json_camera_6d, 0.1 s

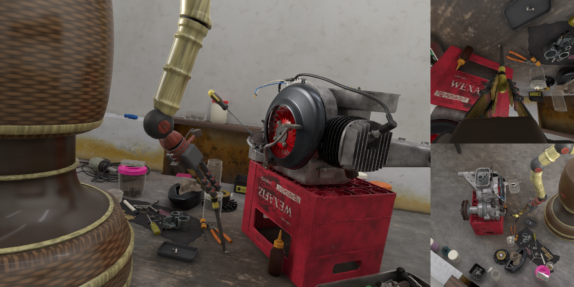R -15 141 992, 49 70 52, -72 0 69, 21. Camera 538, 10 -98 -18
{"arm": {"position": [-0.015, 0.141, 0.992], "rotation": [-0.487, 0.715, -0.502, -0.721, -0.005, 0.693], "gripper": 0.021}}

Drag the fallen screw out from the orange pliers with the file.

{"arm": {"position": [-0.015, 0.135, 0.993], "rotation": [-0.486, 0.716, -0.501, -0.721, -0.004, 0.693], "gripper": 0.000}}
